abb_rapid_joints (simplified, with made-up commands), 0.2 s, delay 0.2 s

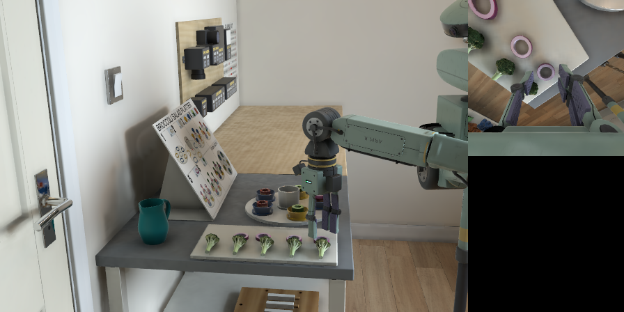R joints -94 105 72 122 67 97 16, 553 189 48, 0 0 -100, -74 -67 0, 46. Torso joints 534. Base. Camera 647 1368 545, 9 -96 -26, -100 -8 -3
MoveAbsJ [-94.5,105.3,71.7,121.9,67.3,97.0,16.5], v10, fine, tool0;
g_MoveTo 45.8;
Set_torso [533.9];
Set_base [0.0,0.0,0.0];

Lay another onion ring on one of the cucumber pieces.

MoveAbsJ [-94.5,104.4,73.3,122.9,68.8,95.9,16.1], v50, fine, tool0;
